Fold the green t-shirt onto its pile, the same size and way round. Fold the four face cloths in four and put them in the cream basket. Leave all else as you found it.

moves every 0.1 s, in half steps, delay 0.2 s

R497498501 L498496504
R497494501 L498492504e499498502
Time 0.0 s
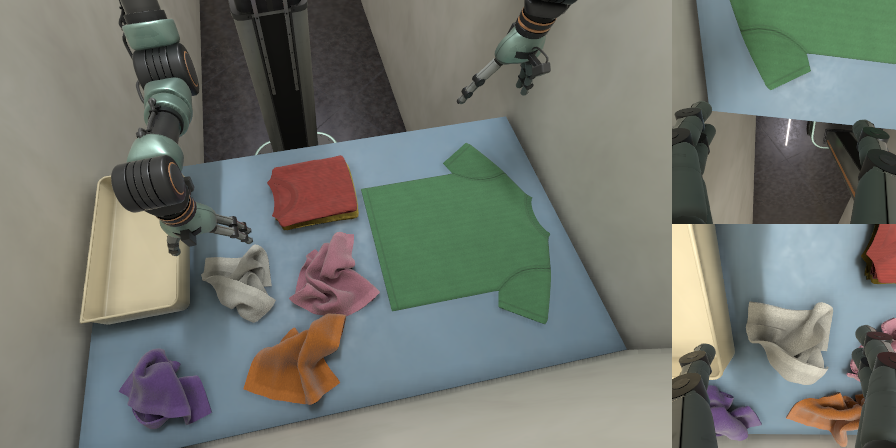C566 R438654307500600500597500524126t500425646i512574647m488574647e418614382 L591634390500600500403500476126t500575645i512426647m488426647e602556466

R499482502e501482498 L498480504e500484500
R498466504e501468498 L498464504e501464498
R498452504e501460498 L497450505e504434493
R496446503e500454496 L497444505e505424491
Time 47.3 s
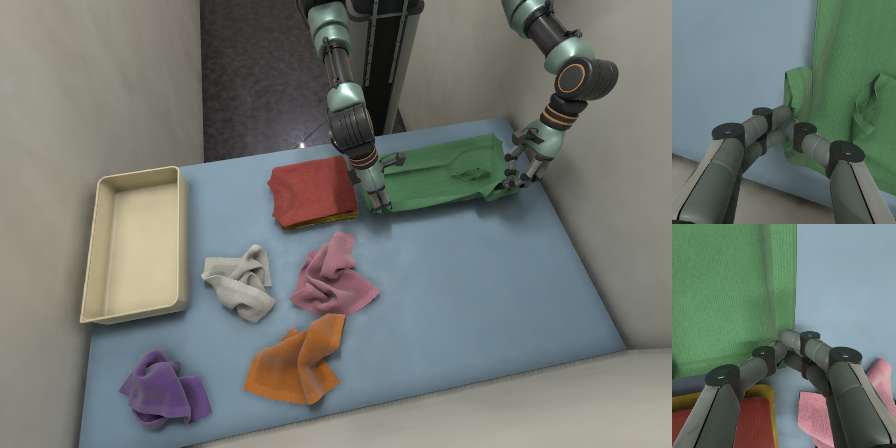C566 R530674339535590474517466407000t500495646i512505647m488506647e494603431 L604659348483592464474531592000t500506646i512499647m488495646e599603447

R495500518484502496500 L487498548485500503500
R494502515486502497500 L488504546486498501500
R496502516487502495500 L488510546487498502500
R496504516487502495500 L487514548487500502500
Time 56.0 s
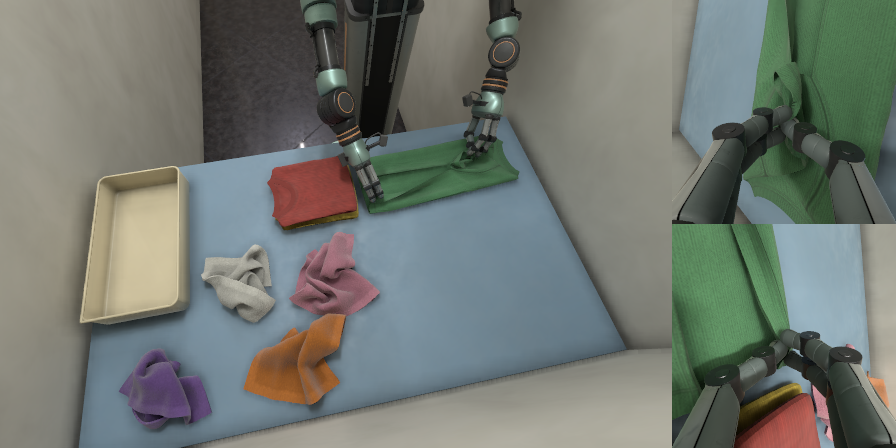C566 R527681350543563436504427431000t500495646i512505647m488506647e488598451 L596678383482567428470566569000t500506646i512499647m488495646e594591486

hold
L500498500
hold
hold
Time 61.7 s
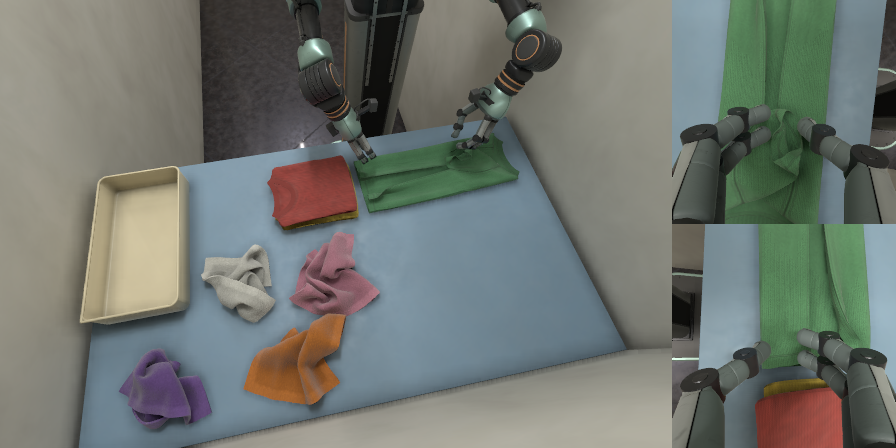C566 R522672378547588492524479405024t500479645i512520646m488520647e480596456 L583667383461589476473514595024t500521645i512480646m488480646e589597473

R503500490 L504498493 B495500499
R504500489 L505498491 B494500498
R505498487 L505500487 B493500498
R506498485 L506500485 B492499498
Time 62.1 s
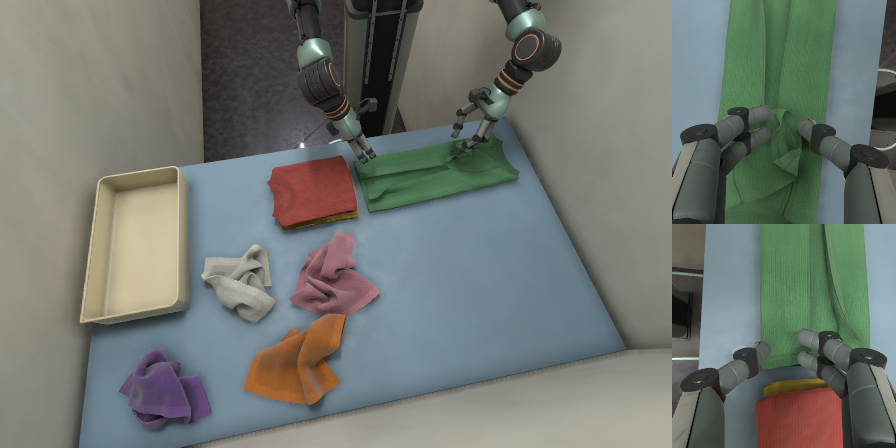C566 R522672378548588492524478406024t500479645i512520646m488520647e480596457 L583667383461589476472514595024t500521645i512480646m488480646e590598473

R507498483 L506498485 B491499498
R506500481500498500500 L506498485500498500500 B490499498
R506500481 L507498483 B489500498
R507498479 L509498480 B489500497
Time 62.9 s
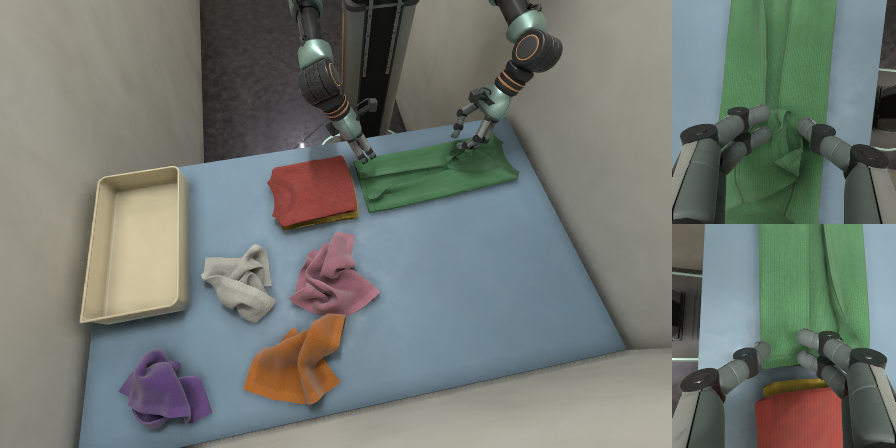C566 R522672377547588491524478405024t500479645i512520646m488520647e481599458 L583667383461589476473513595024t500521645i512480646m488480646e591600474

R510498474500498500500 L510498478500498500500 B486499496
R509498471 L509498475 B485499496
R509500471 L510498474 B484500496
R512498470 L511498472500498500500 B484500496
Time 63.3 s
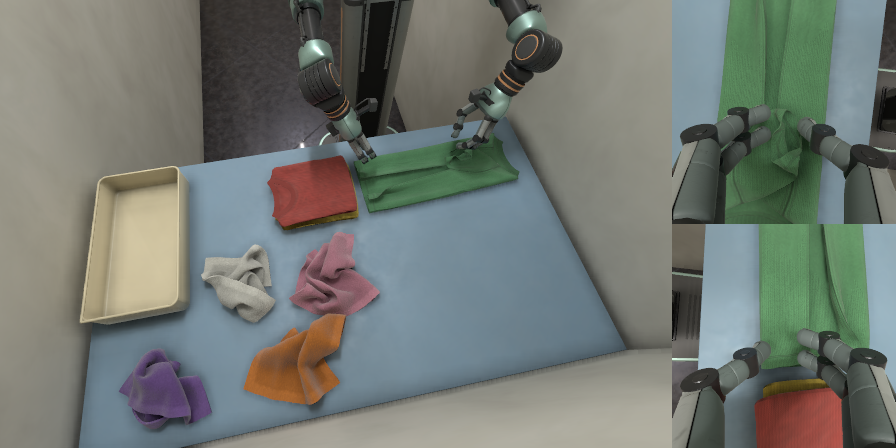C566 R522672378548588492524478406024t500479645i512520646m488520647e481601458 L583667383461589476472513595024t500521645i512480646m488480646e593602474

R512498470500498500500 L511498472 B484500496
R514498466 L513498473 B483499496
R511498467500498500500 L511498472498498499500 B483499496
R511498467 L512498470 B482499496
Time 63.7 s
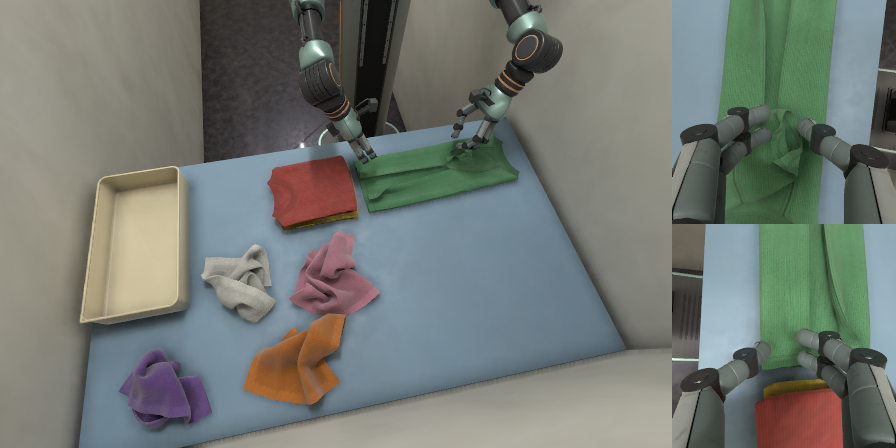C566 R522672378548588492524478405024t500479645i512520646m488520647e482602459 L583667383461589477473513595024t500521645i512480646m488480646e594603474

R511498467500498500500 L511498472500498500500 B482500496
R513498468 L513498473 B482500496
R513498468 L514498471500498500500 B483499496
R514498466499498502500 L513498468 B483499496
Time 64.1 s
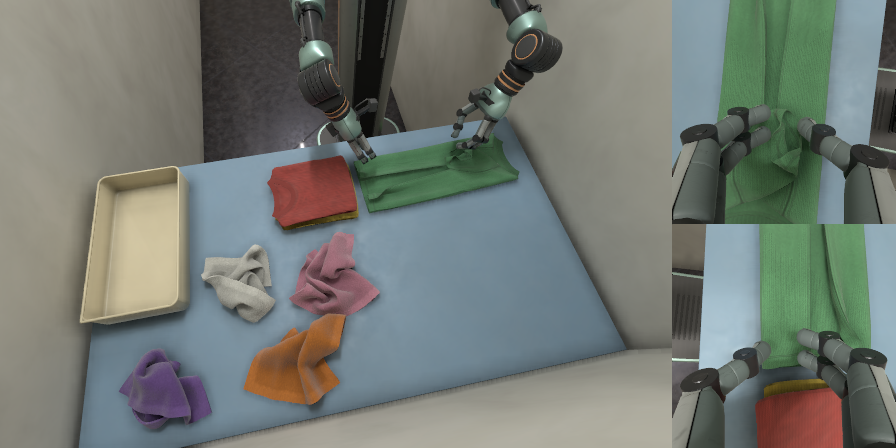C566 R522672378548588492524479405024t500479645i512520646m488520647e483603459 L583667383461589477472513595024t500521645i512480646m488480646e595603475

R510498465 L509498471500498500500 B483499496
R510498465500498500500 L511498472 B482500495
R511498467 L512498470498498499500 B482500495
R512498470498498499500 L513498473498498499500 B483500496
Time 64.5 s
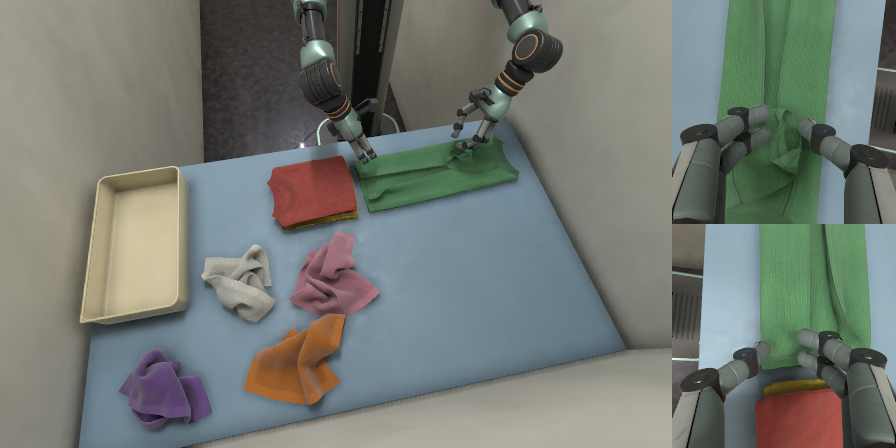C566 R522672378547588492524479405024t500479645i512520646m488520647e483603459 L583667383461589477472513595024t500521645i512480646m488480646e596603475

R512498470 L512498474500498500500 B483499496
R511498467500498500500 L511498472500498500500 B483499496
R511498467 L509498471500498500500 B483499496
R511498472500498500500 L510498474 B485500496
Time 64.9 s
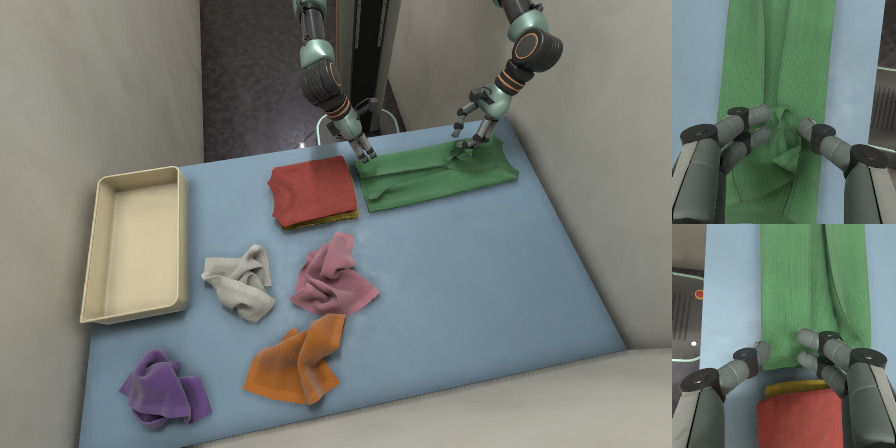C566 R522672378547588492524478405024t500479645i512520646m488520647e483602459 L583668384461589477472513595024t500521645i512480646m488480646e597603476

R511498472 L510498474 B485500496
R511498472 L511498476500498500500 B486500497
R511498472 L511498476 B486499497
R509498475500498500500 L510498478500498500500 B486499497
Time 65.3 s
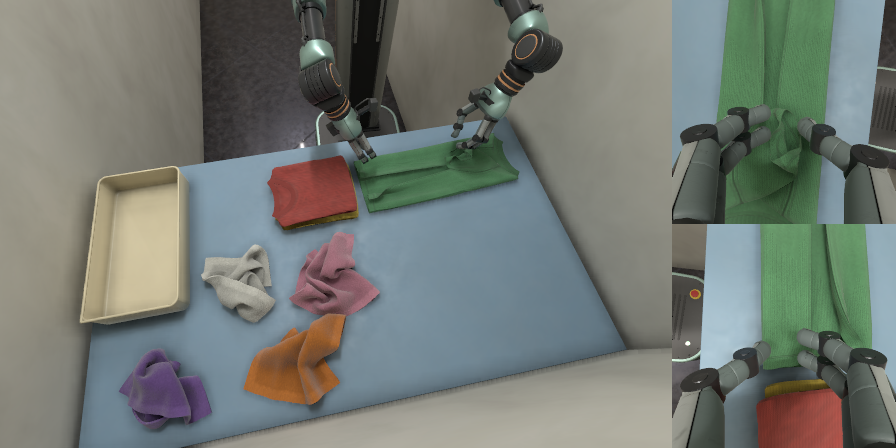C566 R522672378547588492524478405024t500479645i512520646m488520647e483600459 L583667383461589477473513595024t500521645i512480646m488480646e597602475

R508498477 L509498480 B487499497
R507496479498498499500 L508496481498498499500 B488500497
R507496479 L507498483 B488500497
R507498479 L508498481 B489500497
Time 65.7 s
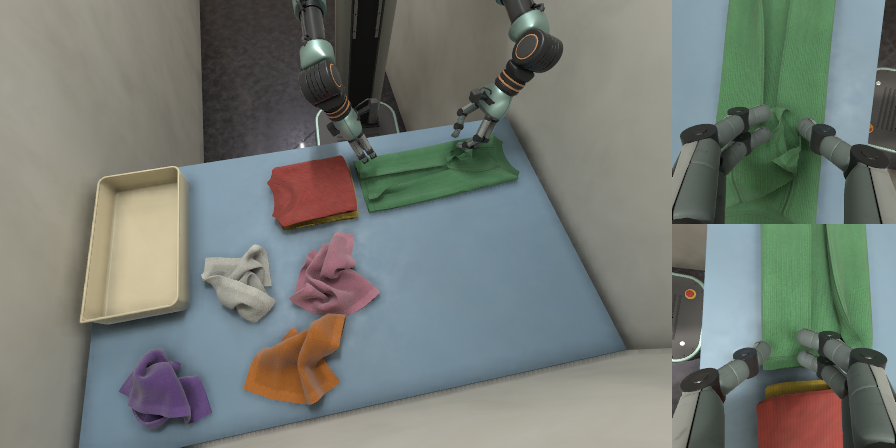C566 R522672378547588492524478405024t500479645i512520646m488520647e483598458 L583667384461589476472513595024t500521645i512480646m488480646e597601475

R507498483 L507498483 B490500497
R506498485 L505498487500498500500 B491500498
R506498485500498500500 L504498489 B492499498
R505496487 L503498490 B493499498
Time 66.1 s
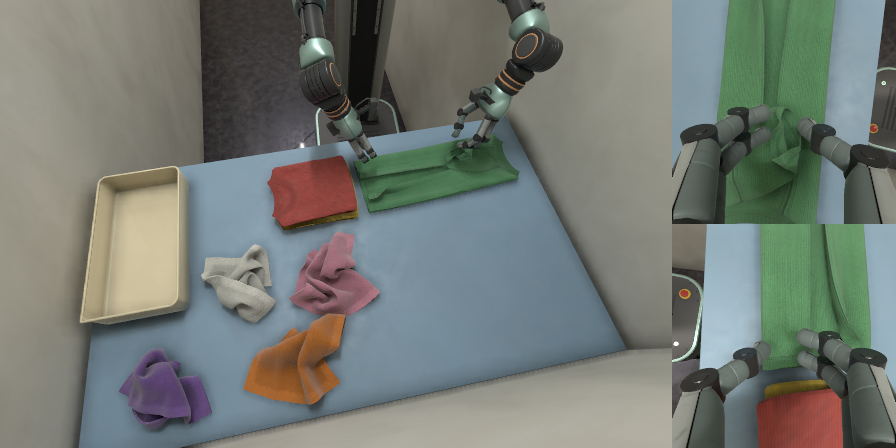C566 R522672378548588492524478405024t500479645i512520646m488520647e483596458 L584667384461589476473514595024t500521645i512480646m488480646e598599475

R503498490 L503498490 B494500498
R502498492 L502498492 B494500499
R504498493 L503498495 B496500499
R503498495 L502498496 B496500499
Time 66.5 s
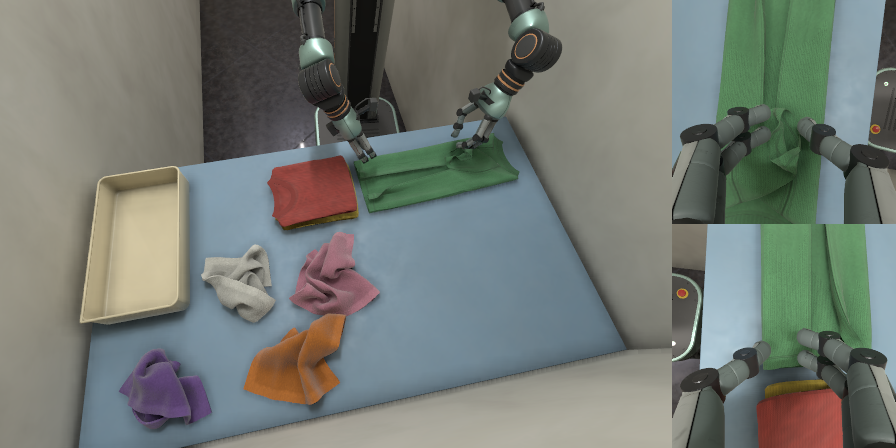C566 R522672378548588492524478406024t500479645i512520646m488520647e483594457 L583667384461589476472513595024t500521645i512480646m488480646e597598475

L502496496
R498498499
L500498500 B500500500
hold
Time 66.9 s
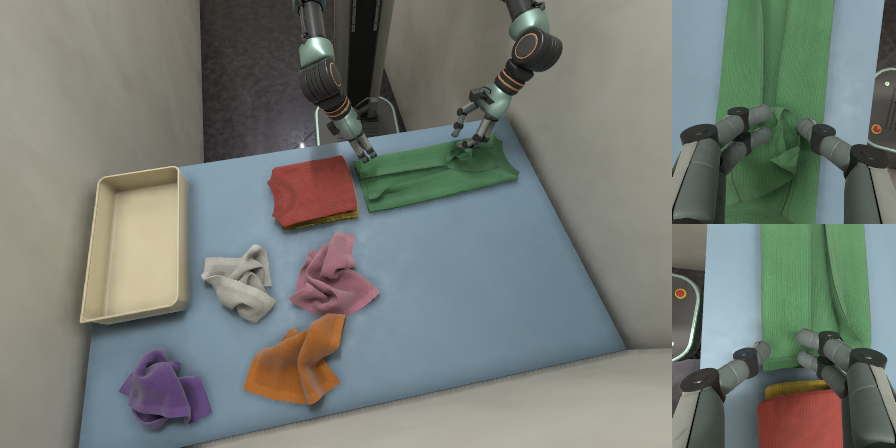C566 R522672378548588492524478406024t500479645i512520646m488520647e483593457 L584667384461589476473513595024t500521645i512480646m488480646e598598475

hold
hold
hold
L499496502
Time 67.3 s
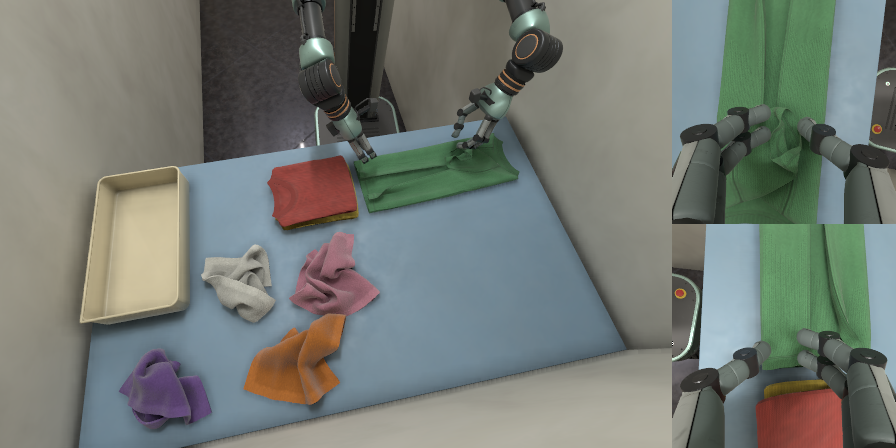C566 R522672378548588492524478405024t500479645i512520646m488520647e483593457 L584668384461589476473513595024t500521645i512480646m488480646e598598475

R499496502
Re500508500 Le501506498
hold
Re501518503 Le502516501
Re503522504 Le502520501
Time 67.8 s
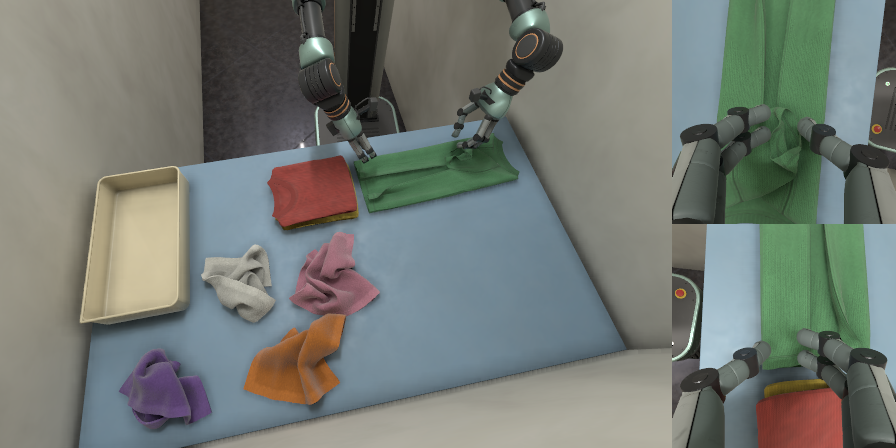C566 R522672378547588492524478405024t500479645i512520646m488520647e483594457 L584667384461589476473514595024t500521645i512480646m488480646e598598475

Re502528505 Le502526501
Re503528504 Le502526501
Re502530505 Le502528501
Re502532505 Le502530501
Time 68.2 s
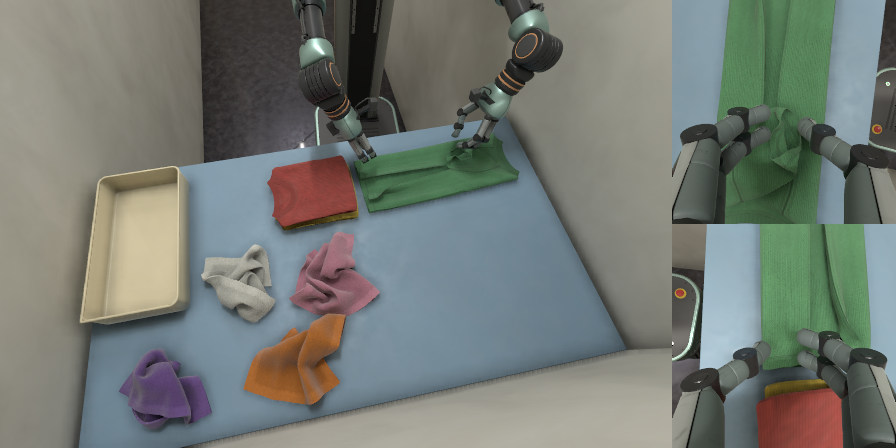C566 R522672378547588492524478406024t500479645i512520646m488520647e483598459 L584667384461589476473514595024t500521645i512480646m488480646e598603476

Re503534504 Le503532499
Re503538504 Le503536499
Re503540504 Le503538499
Re504542502 Le504540497
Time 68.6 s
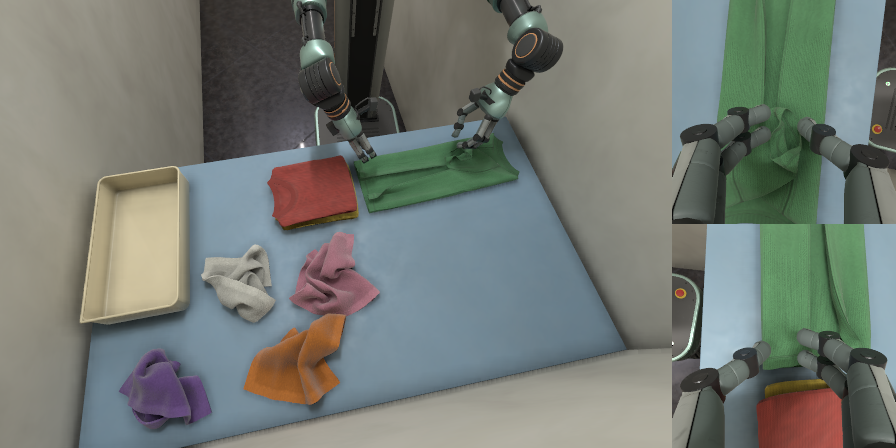C566 R522672378547588492524478405024t500479645i512520646m488520647e483606461 L584667384461589476473513595024t500521645i512480646m488480646e598609477

Re504542500 L499496502e505540496
R502496501e504540500 Le503540495
Re504540497 Le504540493
Re504542497 Le504540493
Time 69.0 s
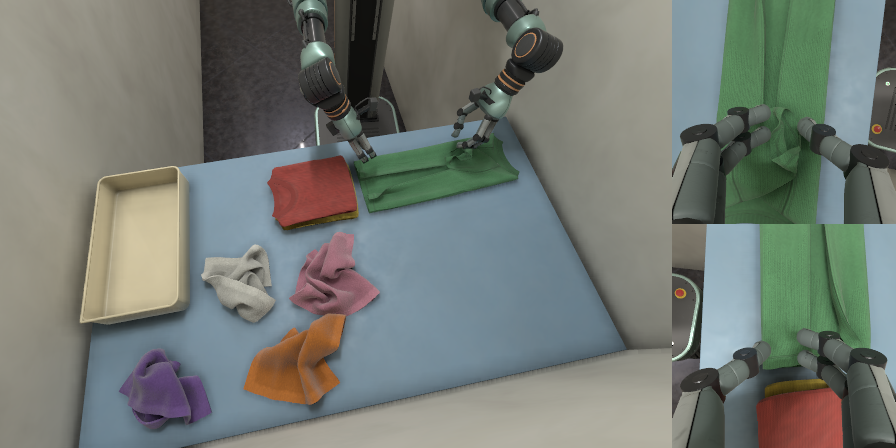C566 R522672378547588492524478405024t500479645i512520646m488520647e484615462 L584667384461589476472513595024t500521645i512480646m488480646e599618477

Re502540496 Le505540491
Re503540495 Le503538490
Re503538495 Le503538490
R499498502e504538493 Le504538489
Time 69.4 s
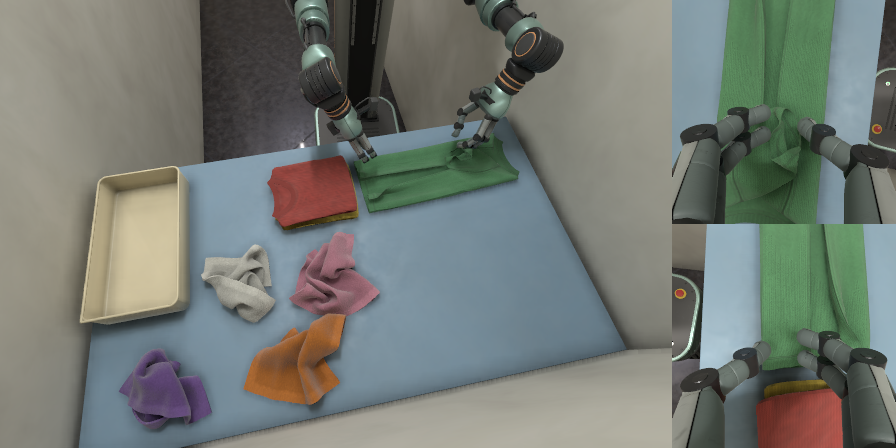C566 R522672378547588492524478405024t500479645i512520646m488520647e485624462 L584667384461589476472514595024t500521645i512480646m488480646e599626476

Re502538492 Le504538489
Re503538490 Le505536487
Re503536490 Le503536486
R499498502e503536490 Le503536486
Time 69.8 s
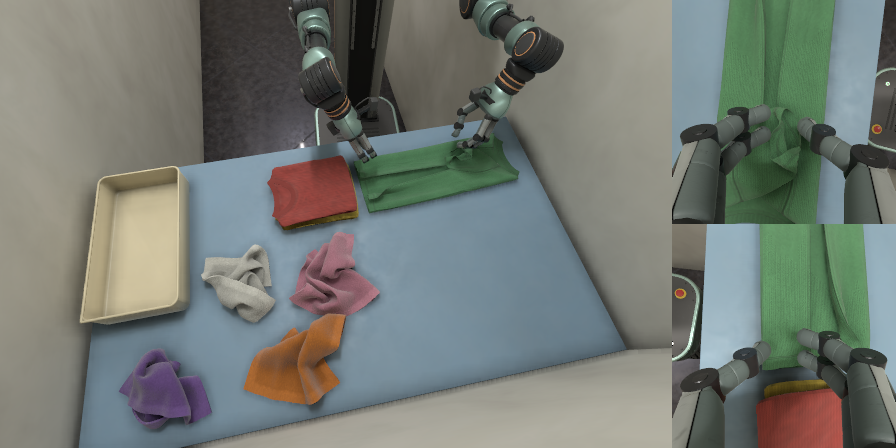C566 R522672378547588492524478405024t500479645i512520646m488520647e486632461 L584667384461589476473514595024t500521645i512480646m488480646e600635475

Re504536489 Le504536484
Re504536489 Le504536484
Re505534487 Le504534484
Re503534486 Le505534482
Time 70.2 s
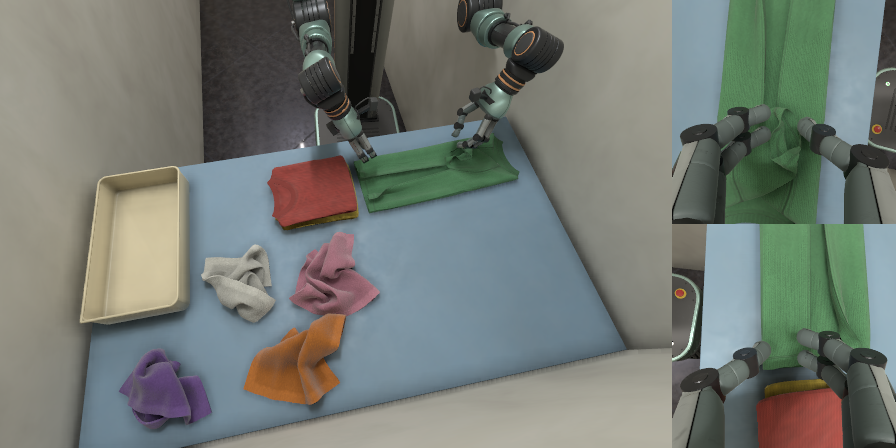C566 R522672378547588492524478405024t500479645i512520646m488520647e487640460 L583667384461589476472514595024t500521645i512480646m488480646e601643472

Re503534486 L501498503e503532481
Re503532486 L501500503e503532481
Re502526488 Le502526483
R499500502e501522489 Le501520485
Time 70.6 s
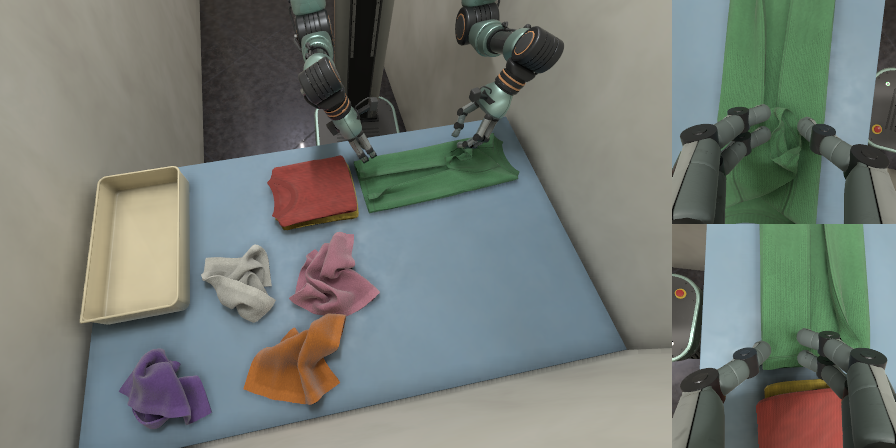C566 R522672378547588492524478405024t500479645i512520646m488520647e487648458 L584667384461589476473513595024t500521645i512480646m488480646e602650469

Re500516491 Le501516489
Re500514491 Le501514489
hold
Re501508494 L499500502e499508493
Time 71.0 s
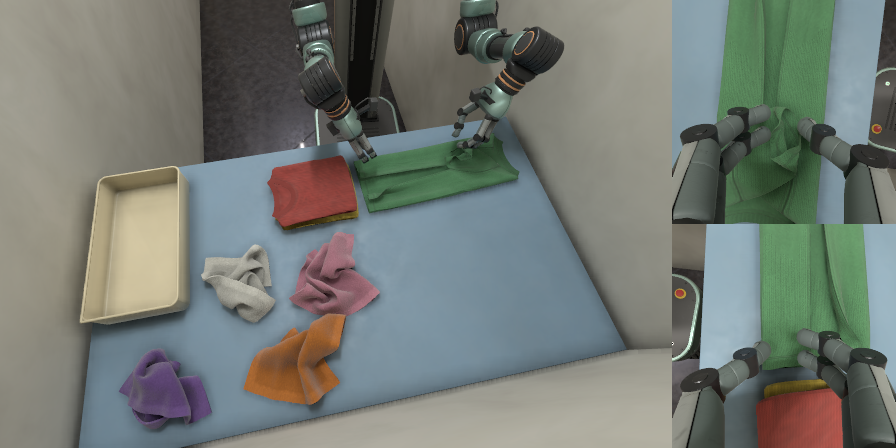C566 R522672378547588492524478405024t500479645i512520646m488520647e488653455 L584667384461589476472513595024t500521645i512480646m488480646e602655467

Le499508493
hold
hold
hold
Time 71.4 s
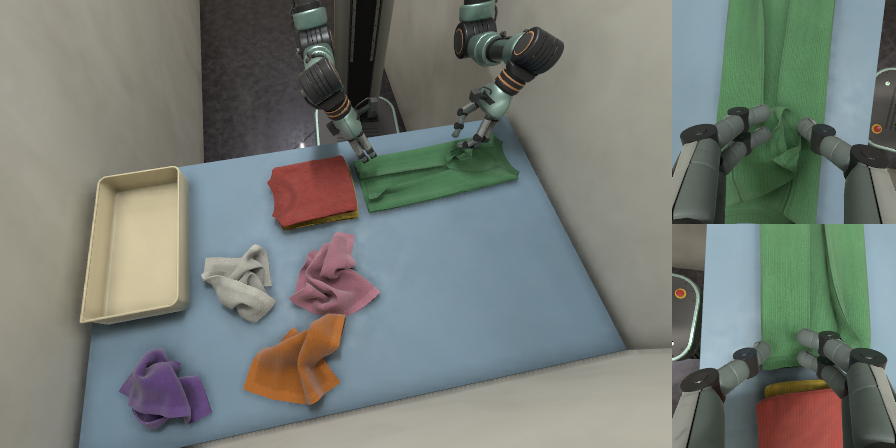C566 R522672378547588492524478405024t500479645i512520646m488520647e488655454 L584667384461589476473513595024t500521645i512480646m488480646e602657465

hold
L478502486
R499500502 L456504469502500501500
L443502462
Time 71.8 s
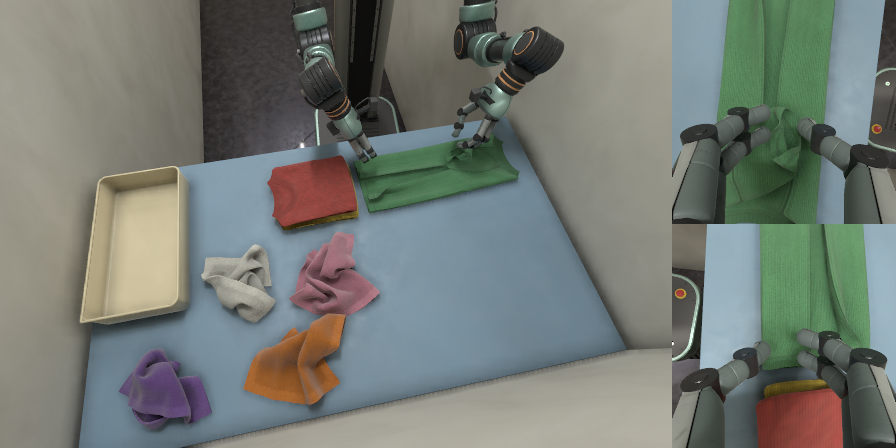C566 R522672378547588492524478405024t500479645i512520646m488520647e488655454 L583667384461589476472513595024t500521645i512480646m488480646e602657465

R496500503 L445504463503502499500
L447504464
L448502465
R499498502 L448502465500500500500
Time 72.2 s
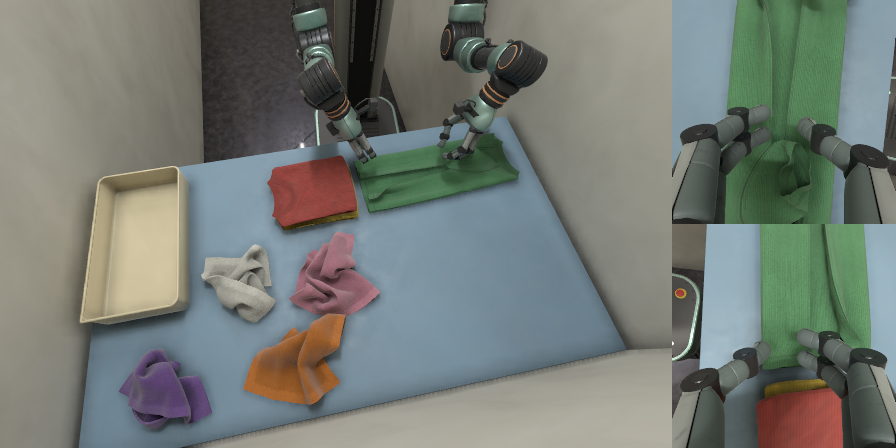C566 R522672378547588492524478405024t500479645i512520646m488520647e488655454 L572669375461589478473511596025t500521645i512480646m488480646e591655459

L447502464
R497500501 L448504462502500501500
L447504464
L447502464502502501500
